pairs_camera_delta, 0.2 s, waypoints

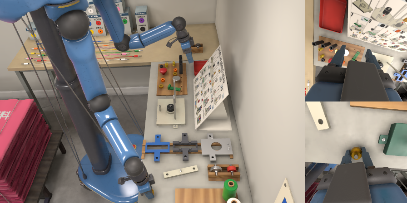R -13 406 1254, 26 67 69, 20 67 -72, 35. L 215 -256 1608, 35 67 66, 2 69 -72, 64. Base. Camera 1175, -9 -71 -69

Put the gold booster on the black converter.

R: position x=+0 y=-1 z=-1 grip=-11 | L: position x=+0 y=+0 z=-1 rotation rx=+0.0 ry=-0.3 rz=+0.4 | base forward=+0 left=+0 turn_left=+0.0
